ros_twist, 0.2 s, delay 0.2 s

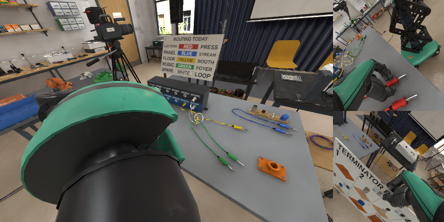R 582 -331 372, -6 0 -100, 71 70 -4, 0, tips 15 40 125, 21 53 126, 5 51 123, -12 47 122, -27 49 108. L 34 625 14, -4 -2 -100, -43 90 0, 23, tips 15 -29 124, 24 -66 125, 6 -66 125, -10 -40 66, -21 -39 60. Base. Head 69 37. Camera 72 80 480, 23 74 -63, 93 -36 -9

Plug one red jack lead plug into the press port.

right_twist: {linear: {x: 0.000, y: 0.000, z: 0.000}, angular: {x: 0.00, y: 0.00, z: 0.00}}
right_gripper: {position: 0.000}
right_thumb: {thumb_x: 0.000, thumb_y: 0.000, thumb_z: 0.000}
right_index: {index_x: 0.000, index_y: 0.000, index_z: 0.000}
right_middle: {middle_x: 0.000, middle_y: 0.000, middle_z: 0.000}
right_ring: {ring_x: 0.000, ring_y: 0.000, ring_z: 0.000}
right_little: {little_x: 0.000, little_y: 0.000, little_z: 0.000}
left_twist: {linear: {x: -0.002, y: 0.000, z: 0.001}, angular: {x: 0.00, y: 0.00, z: 0.00}}
left_gripper: {position: 0.018}
left_thumb: {thumb_x: 0.004, thumb_y: -0.030, thumb_z: 0.001}
left_index: {index_x: 0.000, index_y: 0.027, index_z: 0.000}
left_middle: {middle_x: 0.000, middle_y: 0.026, middle_z: 0.005}
left_ring: {ring_x: 0.000, ring_y: 0.000, ring_z: 0.000}
left_little: {little_x: 0.000, little_y: 0.000, little_z: 0.000}
cmd_vel: {linear: {x: 0.000, y: 0.000}, angular: {z: 0.00}}
head: {pan: 0.00, tilt: 0.00}
